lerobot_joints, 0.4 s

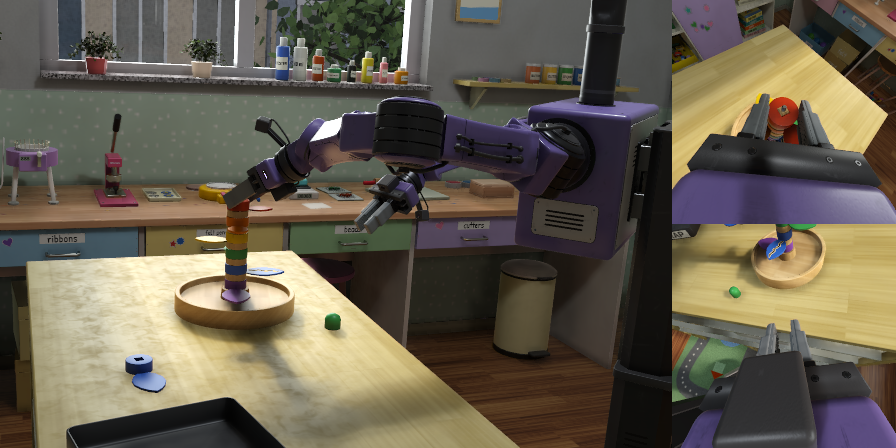R joints 80 49 85 116 -93 -31 6, 489 11 141, 29 76 -58, 93 -36 0, 20. L joints 118 66 55 115 -122 -54 -94, 623 289 221, 82 -1 -57, -1 -100 0, 40. Torso joints 788. Camera -253 1569 543, 45 -86 -23, -88 -47 6
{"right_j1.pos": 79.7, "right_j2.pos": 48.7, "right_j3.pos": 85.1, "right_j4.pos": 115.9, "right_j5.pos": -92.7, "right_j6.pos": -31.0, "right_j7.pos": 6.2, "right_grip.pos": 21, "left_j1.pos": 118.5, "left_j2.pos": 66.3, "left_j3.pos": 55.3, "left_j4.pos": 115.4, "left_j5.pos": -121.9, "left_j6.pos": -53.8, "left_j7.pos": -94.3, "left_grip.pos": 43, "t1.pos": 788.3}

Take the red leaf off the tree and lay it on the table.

{"right_j1.pos": 79.7, "right_j2.pos": 48.8, "right_j3.pos": 85.1, "right_j4.pos": 116.0, "right_j5.pos": -92.7, "right_j6.pos": -31.0, "right_j7.pos": 6.2, "right_grip.pos": 21, "left_j1.pos": 122.4, "left_j2.pos": 66.7, "left_j3.pos": 55.9, "left_j4.pos": 115.8, "left_j5.pos": -115.7, "left_j6.pos": -55.9, "left_j7.pos": -97.6, "left_grip.pos": 32, "t1.pos": 788.3}
